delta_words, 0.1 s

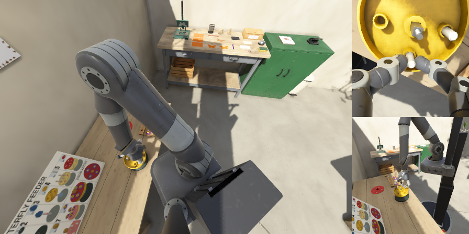R -245 824 213, -2 100 8, -36 -8 93, 7, tips 0 -15 175, 30 99 175, 0 15 178, -30 99 175. Base. Camera 943, 0 85 53, 100 0 0

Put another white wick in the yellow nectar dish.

R down 2 tipaway 0 open 4t500497500i500500500m500501500r500500500 B500500500
